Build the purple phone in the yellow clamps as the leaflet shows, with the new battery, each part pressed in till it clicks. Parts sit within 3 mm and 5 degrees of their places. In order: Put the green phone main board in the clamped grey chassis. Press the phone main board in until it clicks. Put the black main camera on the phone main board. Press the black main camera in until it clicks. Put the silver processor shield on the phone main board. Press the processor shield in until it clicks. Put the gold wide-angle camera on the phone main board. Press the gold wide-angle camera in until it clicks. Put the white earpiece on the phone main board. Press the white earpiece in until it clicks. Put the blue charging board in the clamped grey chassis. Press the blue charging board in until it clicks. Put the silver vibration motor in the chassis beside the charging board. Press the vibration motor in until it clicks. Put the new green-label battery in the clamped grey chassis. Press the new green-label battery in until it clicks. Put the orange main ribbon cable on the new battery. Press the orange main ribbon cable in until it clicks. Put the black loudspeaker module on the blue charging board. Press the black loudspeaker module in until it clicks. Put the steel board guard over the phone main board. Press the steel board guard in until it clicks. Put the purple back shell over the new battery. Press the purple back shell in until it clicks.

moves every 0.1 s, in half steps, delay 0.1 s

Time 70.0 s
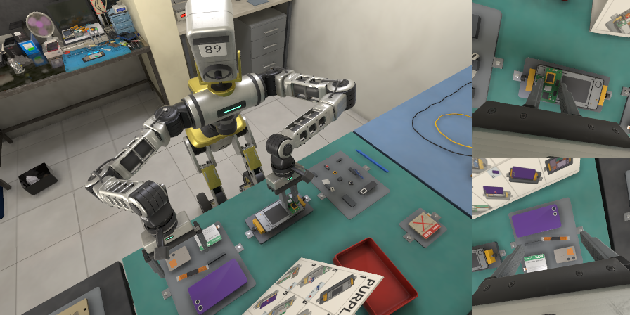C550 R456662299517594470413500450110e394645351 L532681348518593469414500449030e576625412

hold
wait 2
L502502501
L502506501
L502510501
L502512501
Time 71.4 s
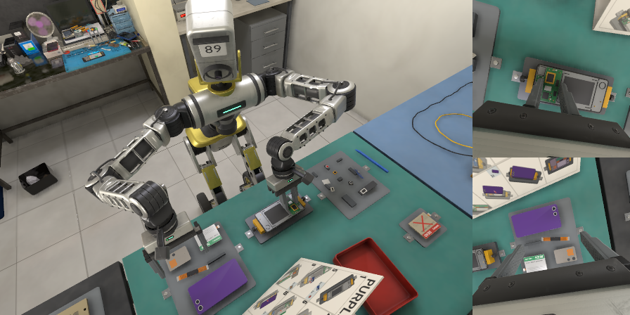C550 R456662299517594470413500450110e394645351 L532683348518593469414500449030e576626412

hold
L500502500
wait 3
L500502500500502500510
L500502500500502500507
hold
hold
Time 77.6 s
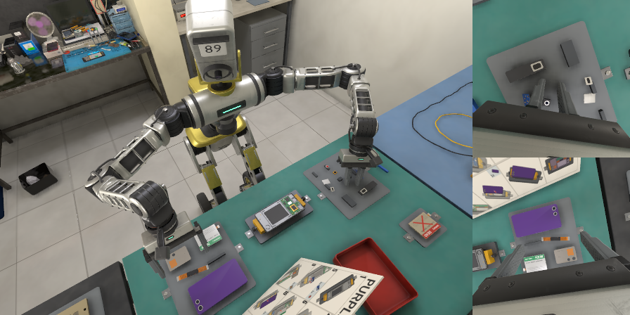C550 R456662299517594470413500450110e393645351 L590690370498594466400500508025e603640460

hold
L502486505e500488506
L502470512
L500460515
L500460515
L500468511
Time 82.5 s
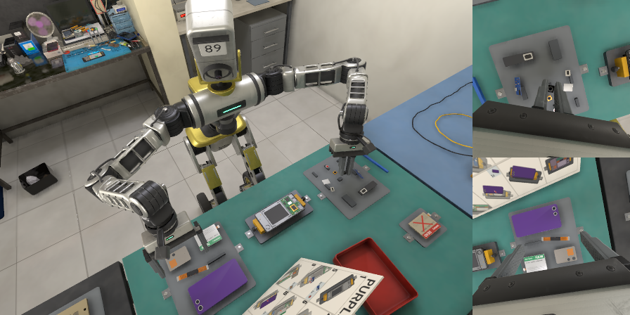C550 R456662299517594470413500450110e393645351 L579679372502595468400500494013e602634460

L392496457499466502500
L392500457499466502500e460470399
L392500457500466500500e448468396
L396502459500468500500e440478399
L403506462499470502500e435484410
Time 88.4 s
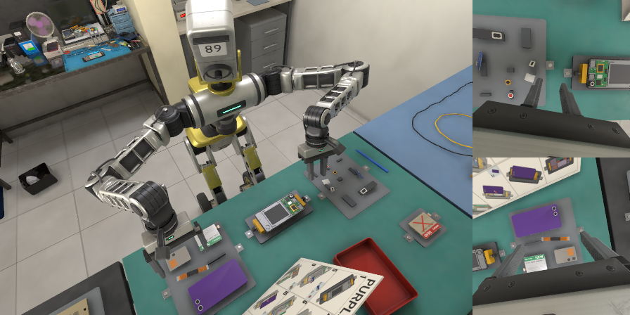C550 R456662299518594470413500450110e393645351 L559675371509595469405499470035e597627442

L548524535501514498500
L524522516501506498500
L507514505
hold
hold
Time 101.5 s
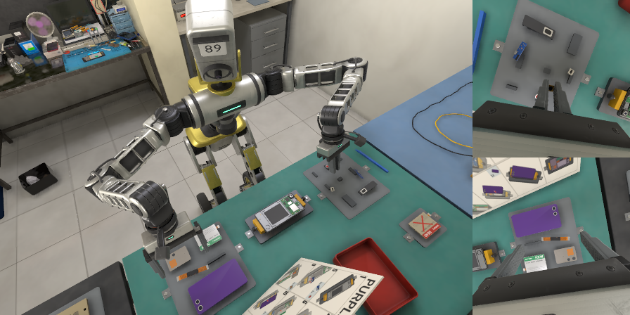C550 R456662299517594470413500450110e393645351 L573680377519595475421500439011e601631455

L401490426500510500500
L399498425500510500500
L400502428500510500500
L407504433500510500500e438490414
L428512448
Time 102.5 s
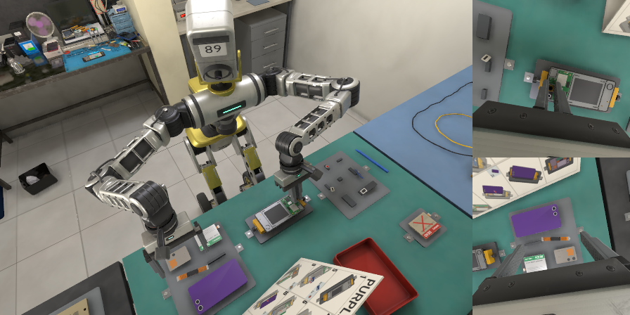C550 R456662299517594470413500450110e393645351 L537681351516595473414500449011e580626416

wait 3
L500502500
L499504502500502500500
L499506502
L500508500
L498508499
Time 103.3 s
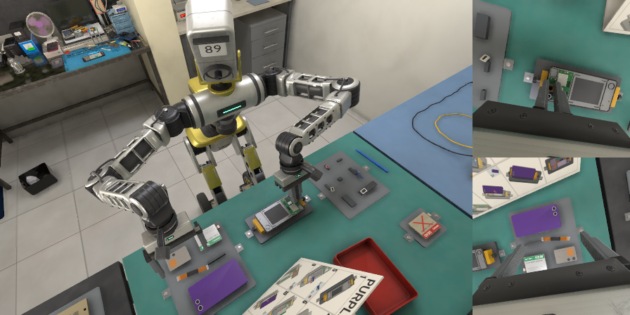C550 R456662299517594470413500450110e393645351 L537682352516595473414500449011e581626416

L498506499
hold
hold
hold
L502502501500500500507
hold
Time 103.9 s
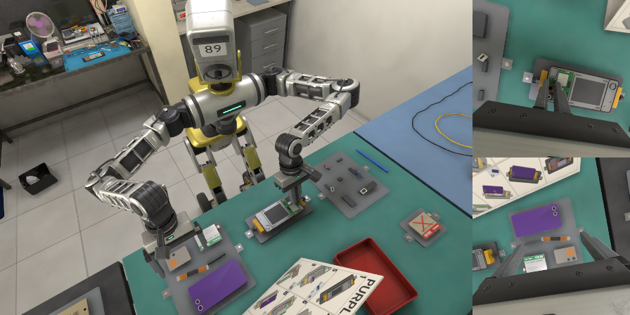C550 R456662299517594470413500450110e393645351 L537683352516595473414500449011e581627416

hold
hold
L500496500
L500490500
L498488499
hold
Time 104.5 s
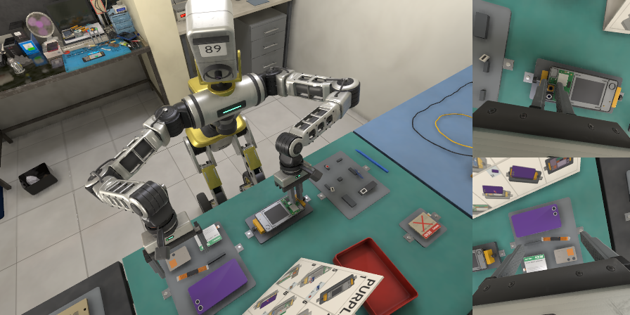C550 R456662299517594470413500450110e393645351 L537682352516595473414500449018e581627416

L500498500
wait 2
L501500498500500500482
L502502496
L499504497
L498506499
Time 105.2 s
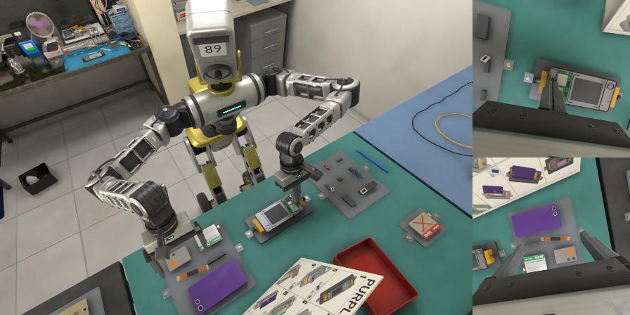C550 R456662299517594470413500450110e393645351 L537682351516595473414500449000e581626416

L500510500
L500514500
L502518501
L502522501
hold
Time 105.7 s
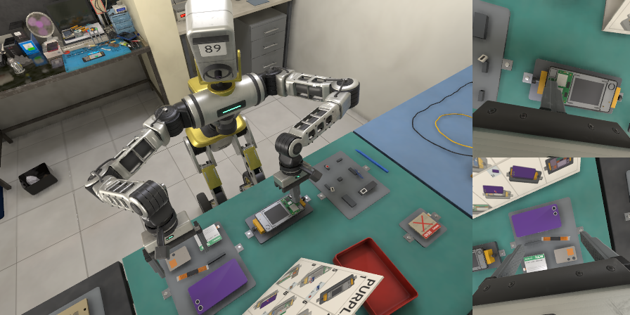C550 R456662299517594470413500450110e393645351 L537683351516595472414500450000e581627416

hold
L502508501
L502496501
L500494500
hold
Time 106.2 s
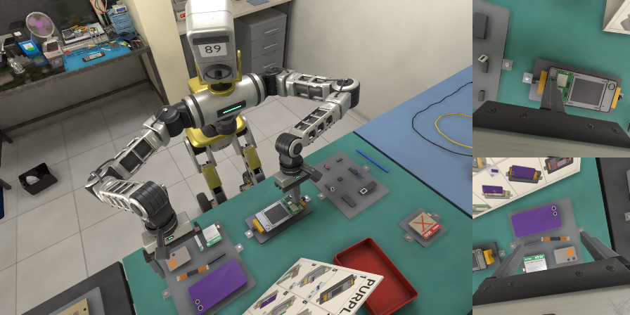C550 R456662299517594470413500450110e393646351 L537683351516595472414500450000e581627416

L500498500
hold
hold
hold
L500488500500500500523
L506476502502500501500
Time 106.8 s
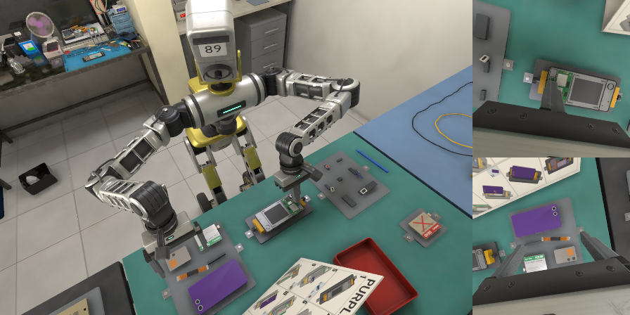C550 R456662299517594470413500450110e393645351 L537682351516595473414500449000e580626416

L528470510504506506500
L555472519505510513500
L584482528508516518500
L603494539510520522500
L610502542513522525500
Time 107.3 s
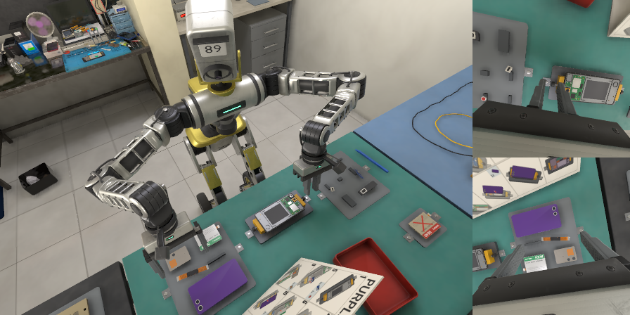C550 R456662299518594470413500450110e393645351 L552675356503597477410493458023e589627426

L607506540514522523500
L583510530510516517500e522518542
L556516521506510511500e512510524
L528516510504506506500
L507512503
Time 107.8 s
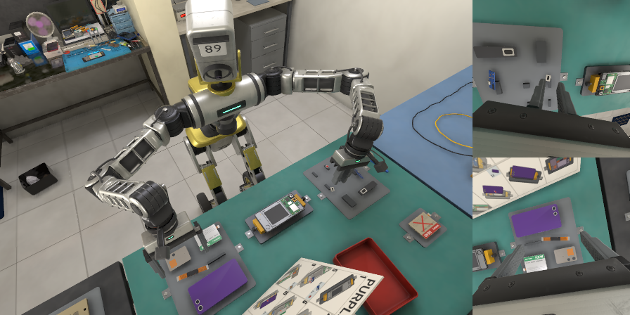C550 R456662299517594470413500450110e393645351 L574678365483598487407480470023e598634441

L500506500
L500502500
hold
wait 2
L498510499498500499500
L496522498496498498500
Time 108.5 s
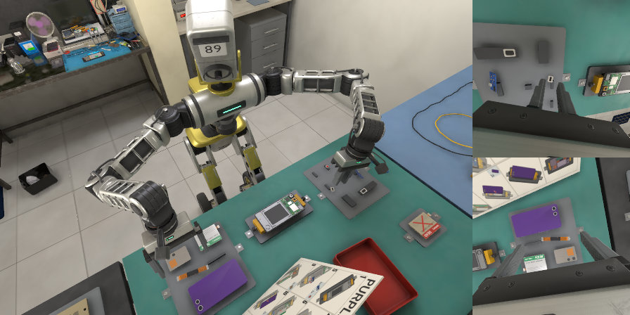C550 R456662299517594470413500450110e393645351 L575679365483598488407480471023e598634442

L496534498
L495538496498498499500
L493534495
L495528496
L497520497
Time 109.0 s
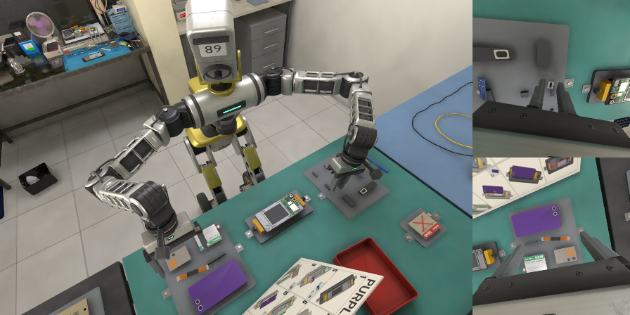C550 R456662299517594470413500450110e393645351 L573687364484598485407480470023e599638442

L498512499
hold
hold
hold
L500500500500500500486
hold
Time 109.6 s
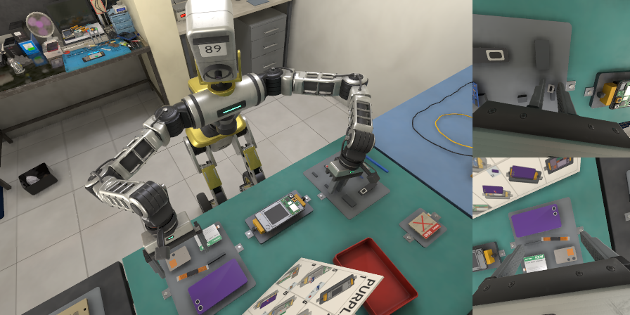C550 R456662299517594470413500450110e393645351 L573690364484598485407480470023e599639442

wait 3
L500500500500500500497
hold
hold
L500488500
L495472496499498497500
L478454486492494492500
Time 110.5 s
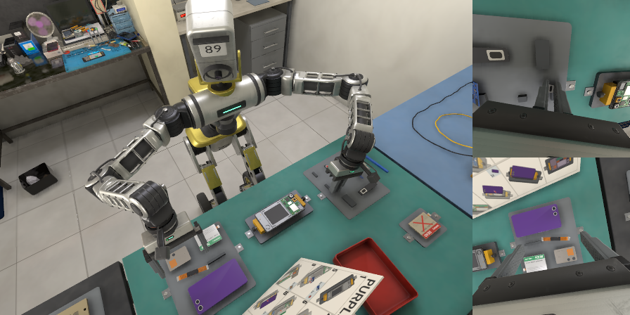C550 R456662299517594470413500450110e393645351 L573689364484598485407480470011e599639442

L457444473486490488500
L431456458479484478500
L408476445473480471500
L401490441472478469500e449462420
L406498446472478469500
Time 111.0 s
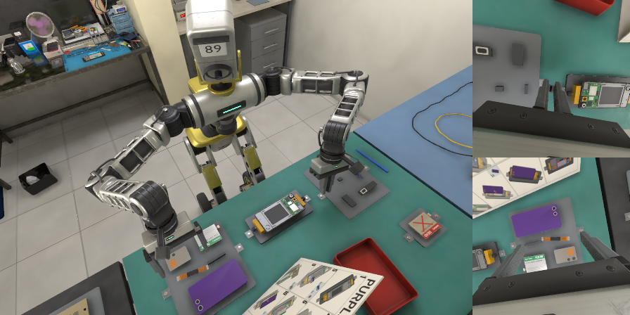C550 R456662299517594470413500450110e393645351 L558678355503595469408490461011e594631433

L428508459478482476500
L454516474487488484500
L479516487494494493500
L493512495
L500506500500500500500
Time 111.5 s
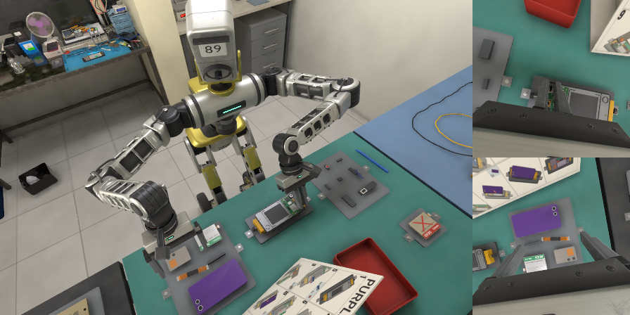C550 R456662299517594470413500450110e393645351 L541680345526586456414500449011e581627416

hold
hold
L500500500
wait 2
L500502500
L500504500
L500506500
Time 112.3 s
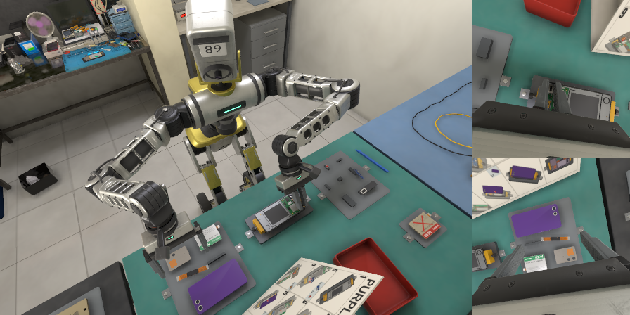C550 R456662299517594470413500450110e393645351 L541681345526586456414500449011e581627416

L500506500
L500506500
L500504500
L500502500
hold
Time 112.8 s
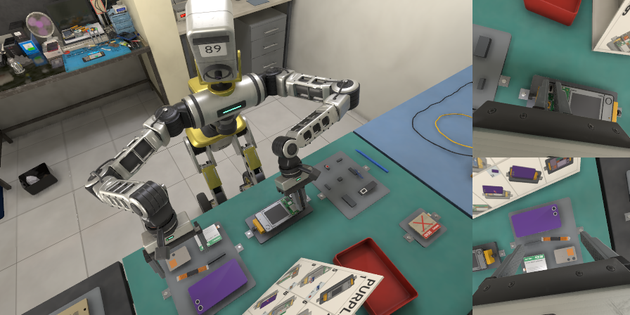C550 R456662299517594470413500450110e393645351 L541683345526586456414500449011e581628416

hold
L500500500500500500507
hold
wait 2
L496498498
L496494498
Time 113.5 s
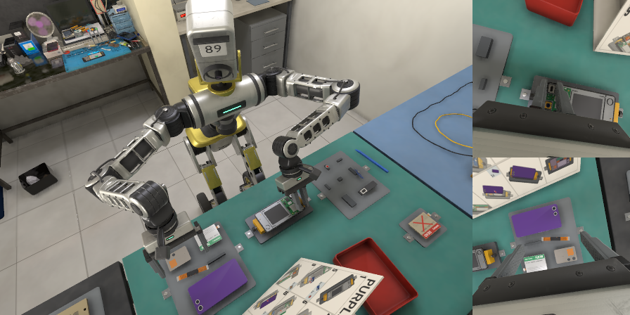C550 R456662299517594470413500450110e393645351 L542683345527586456414501449017e581628416

L496492498505500504500
L499494497517500511500
L501498498519500512500
hold
hold
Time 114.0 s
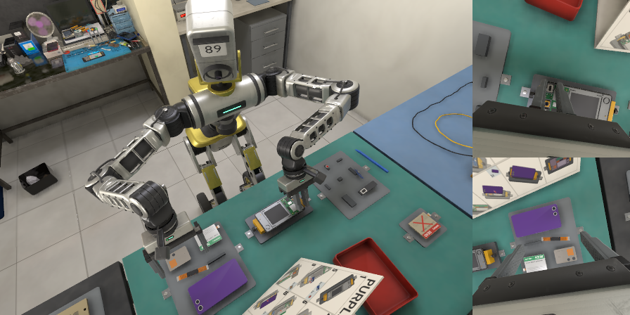C550 R456662299517594470413500450110e393645351 L541682345521591465414500449018e580628415

hold
L502502501500500500482
L504504500
L504504500
L502506501
L500510500
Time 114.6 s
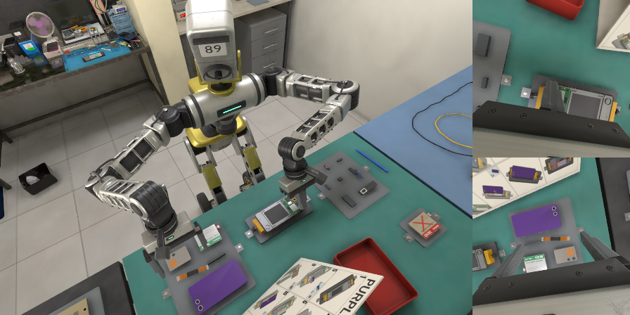C550 R456662299517594470413500450110e393645351 L542682345521591465414500449000e580628416

L500514500
L500518500
L500522500
hold
hold
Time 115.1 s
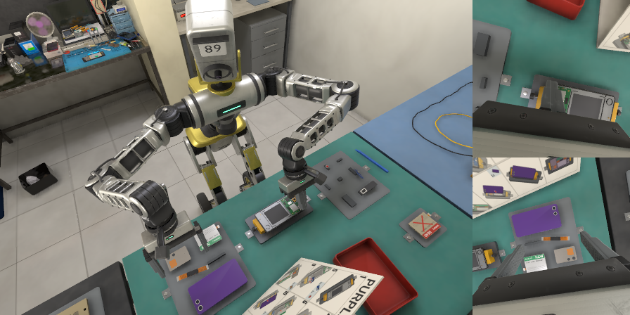C550 R456662299518594470413500450110e393645351 L542683345521591464414500449000e581629416

L500508500
L500496500
L498494499
hold
L500498500
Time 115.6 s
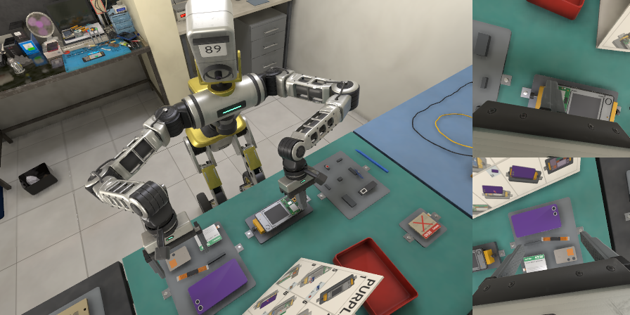C550 R456662299517594470413500450110e393646351 L542682345521591465414500449000e581629415

hold
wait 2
L500488500500500500540
L506476502502498501540
L522468514505488504540
L541468526508476508522
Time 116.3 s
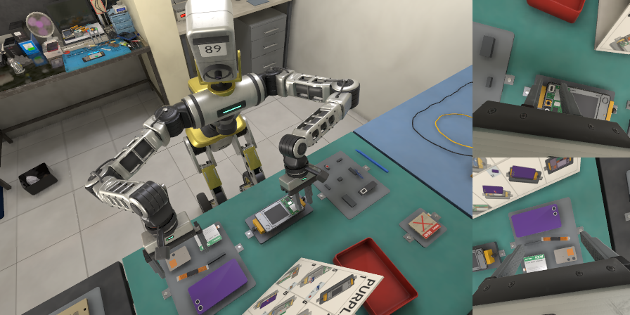C550 R456662299517594470413500450110e393645351 L543679345521592466415500448043e581627416

L560482538512462512500e521486528
L575496549516454513500
L581500551515450515500
L581502551514450519500
L581502551511450520500
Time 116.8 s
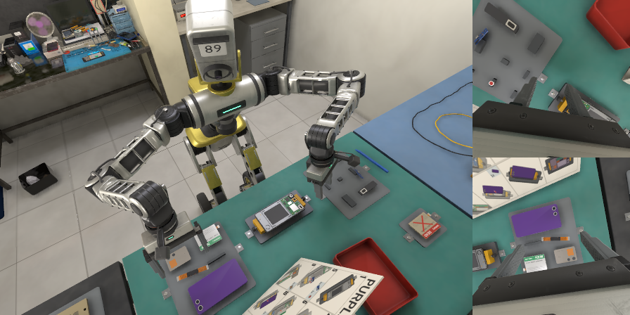C550 R456662299517594470413500450110e393645351 L561675357518597486442499418056e588625425

L578502552511450520500
L577500549509450521500
L578500548506450522500
L578500548503450523500
L577502545502450522500
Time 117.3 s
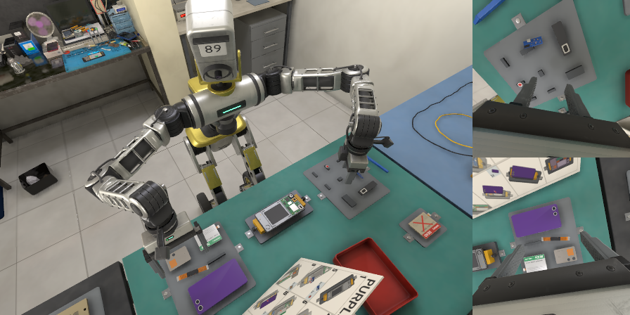C550 R456662299517594470413500450110e393645351 L583675371501600499487499401056e597630440

L577502545500452522500
L572502541498454521500
L556510532496464516500
L537520520496476509500
L518518508498488504500
